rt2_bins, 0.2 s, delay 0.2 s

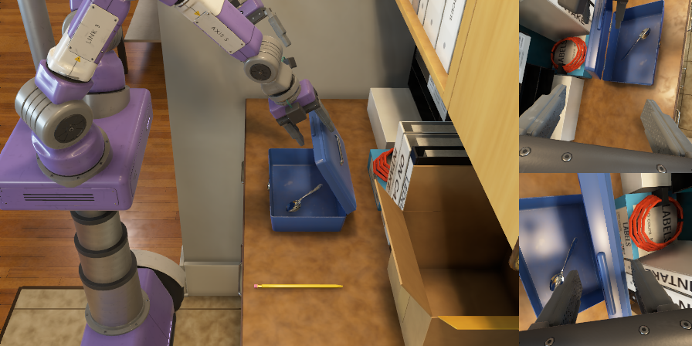R 551 -85 194, 52 12 -85, 85 0 52, 62. L 450 97 287, 54 -43 -72, -80 0 -60, 94. Camera 413 -1118 926, 1 77 -64, 100 -1 1

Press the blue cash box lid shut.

0 109 128 104 122 114 124 87 135 129 116 151 122 117 0
